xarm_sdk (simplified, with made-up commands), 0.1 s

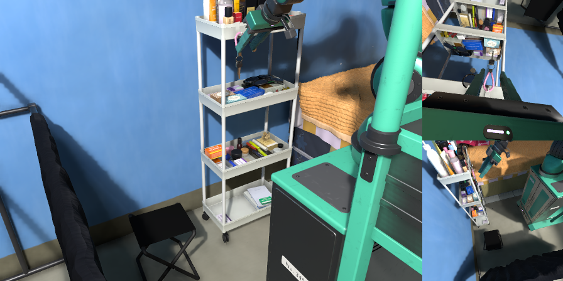R 836 -68 905, 72 -1 -70, 1 100 0, 44. Camera -136 613 1201, 77 -43 -48, -50 -87 -2
arm.set_servo_cartesian([836.4, -68.4, 904.6, -179.9, 45.9, 179.6])
arm.set_gripper_position(294)

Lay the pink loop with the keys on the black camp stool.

arm.set_servo_cartesian([850.2, -71.0, 893.1, -180.1, 46.6, 179.4])
